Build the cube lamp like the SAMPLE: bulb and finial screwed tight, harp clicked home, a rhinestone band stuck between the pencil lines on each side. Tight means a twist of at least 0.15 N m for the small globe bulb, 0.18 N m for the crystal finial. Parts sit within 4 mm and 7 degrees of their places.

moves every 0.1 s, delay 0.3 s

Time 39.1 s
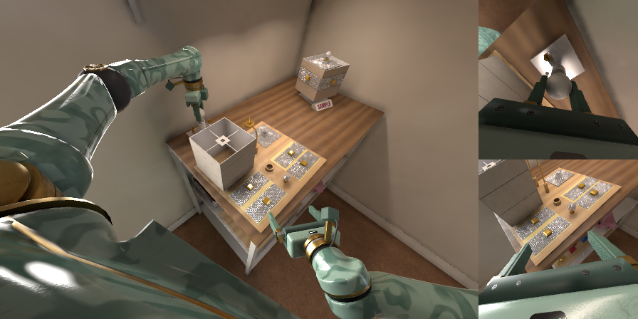C549 R537615305485558580598500518110e613571241 L459608409502600501514499599042e430544342

L501500501500554500500
L501500501500554500500e501500499
L501500501500553500500
L502500502500553500500
L502500502500553500500
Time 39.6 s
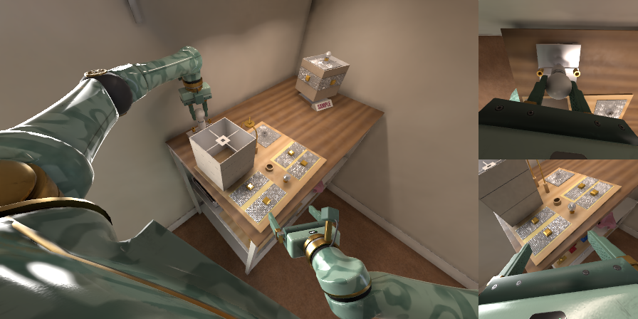C549 R537615306485557581598500518110e614571241 L459609409501600501590499543042e430546342

L502500501501554499500
L503500501501554499500
L503500501500554499500
L504500501500552500500
L504500501501549500500e501500500
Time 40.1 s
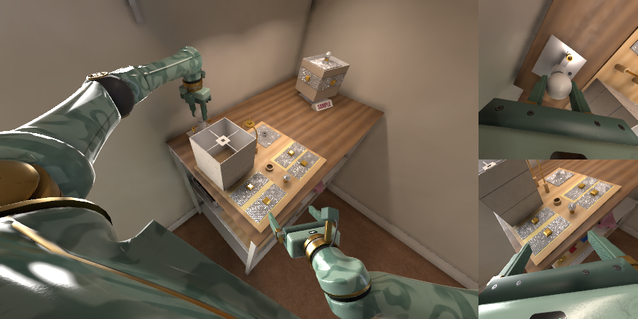C549 R537615306485558581598500518110e614571241 L458609409501600501585499448042e430547342

L504500500500545499500
L505500500500535499500
L505500500500524499500
L505500499500513499500
hold
